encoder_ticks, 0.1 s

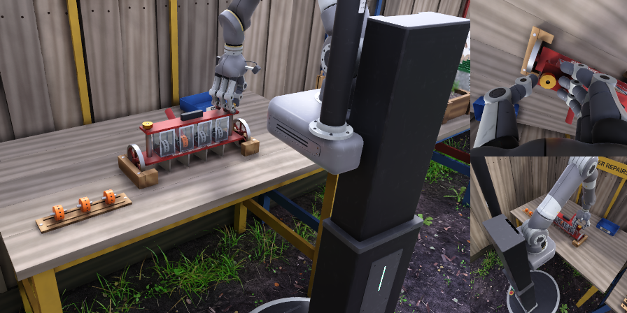R joints 9 34 14 114 -24 39 -110, 551 24 181, 0 0 -100, -41 91 0, 40, tips 0 -33 176, 30 30 178, 0 30 178, -30 30 178. Torso joints 898. Base. Camera -634 756 719, 74 -48 -47, -52 -85 4
2151,2432,2206,3346,1779,2489,791,40,0,-33,176,30,30,178,0,30,178,-30,30,178,898,0,0,2048

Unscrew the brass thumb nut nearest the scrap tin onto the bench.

2088,2427,2133,3345,1851,2482,1047,40,0,-33,176,30,30,178,0,30,178,-30,30,178,898,0,0,2048
